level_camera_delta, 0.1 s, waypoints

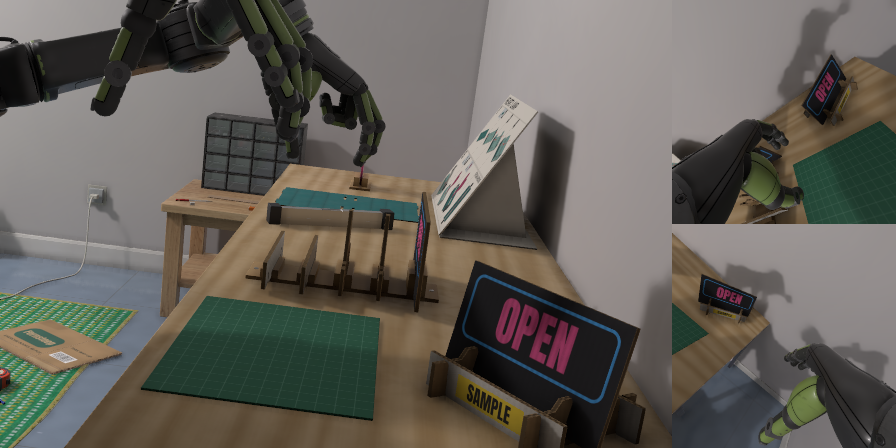R -84 66 585, 0 100 0, 100 0 6, 96, tips 15 -12 123, 21 106 124, 4 106 125, -13 107 122, -28 104 102. L 7 154 1058, 1 100 0, -100 1 -3, 65, tips 15 -7 124, 24 -85 125, 6 -88 125, -10 -40 66, -22 -39 60. Base. Camera 392, 3 22 97, 99 -11 0

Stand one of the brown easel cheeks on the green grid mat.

R500500499500500500500 L510510550500497501478t500487500i500512500m500512500r500500500l500500501 B500499500
